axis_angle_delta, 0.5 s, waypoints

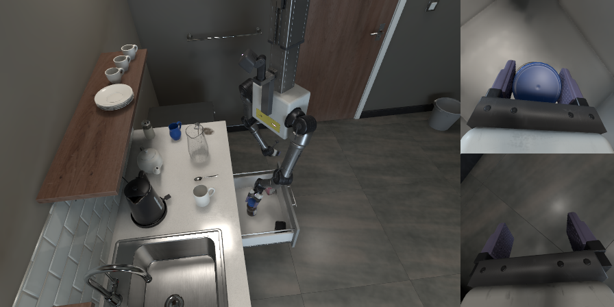R -225 -192 348, -72 -19 -67, -26 97 0, 89. L 283 79 350, 66 10 -74, 15 -99 0, 66. Base. Camera 1009 881 2120, -39 -55 -74, -78 62 -5

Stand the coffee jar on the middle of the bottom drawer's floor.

right position: 0.0 0.0 0.0
left position: -0.2 -0.1 -1.6; rotation: -0.31 0.87 0.38 0.1; gripper: 5.6
base: 0.0 0.0 0.0
